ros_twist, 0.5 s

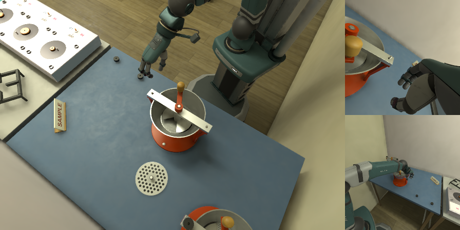R 587 46 180, 0 0 -100, 100 5 0, 31, tips 15 25 124, 21 70 125, 4 72 125. Camera 799 433 741, -26 -34 -90, -83 56 3

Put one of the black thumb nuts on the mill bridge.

twist: {linear: {x: 0.015, y: -0.172, z: -0.137}, angular: {x: -0.01, y: 0.01, z: -0.33}}
gripper: {position: 0.036}
thumb: {thumb_x: 0.000, thumb_y: 0.000, thumb_z: 0.000}
index: {index_x: 0.000, index_y: 0.000, index_z: 0.000}
middle: {middle_x: 0.000, middle_y: 0.000, middle_z: 0.000}
